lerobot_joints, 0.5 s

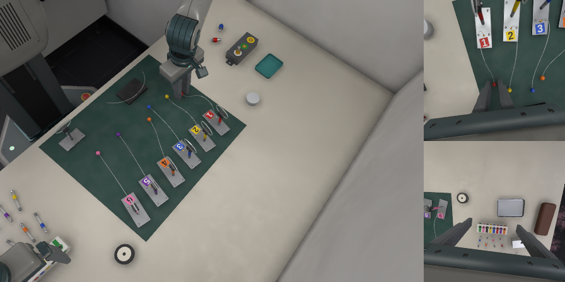R joints 105 40 -93 85 -79 97 -134, 670 -272 149, 0 0 -100, 0 -100 0, 128. L joints 106 61 -109 127 93 -81 65, 477 314 13, 0 0 -100, 1 -100 0, 21. Torso joints 556. Camera 881 -82 869, -23 36 -90, 72 69 9
{"right_j1.pos": 105.3, "right_j2.pos": 39.6, "right_j3.pos": -93.3, "right_j4.pos": 84.7, "right_j5.pos": -78.9, "right_j6.pos": 97.5, "right_j7.pos": -134.4, "right_grip.pos": 100, "left_j1.pos": 105.8, "left_j2.pos": 61.0, "left_j3.pos": -109.0, "left_j4.pos": 126.5, "left_j5.pos": 93.2, "left_j6.pos": -81.2, "left_j7.pos": 64.6, "left_grip.pos": 16, "t1.pos": 556.0}

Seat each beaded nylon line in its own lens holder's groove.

{"right_j1.pos": 105.3, "right_j2.pos": 39.5, "right_j3.pos": -93.3, "right_j4.pos": 84.7, "right_j5.pos": -78.9, "right_j6.pos": 97.5, "right_j7.pos": -134.5, "right_grip.pos": 100, "left_j1.pos": 106.0, "left_j2.pos": 61.1, "left_j3.pos": -109.0, "left_j4.pos": 126.4, "left_j5.pos": 93.5, "left_j6.pos": -81.3, "left_j7.pos": 64.4, "left_grip.pos": 8, "t1.pos": 556.0}
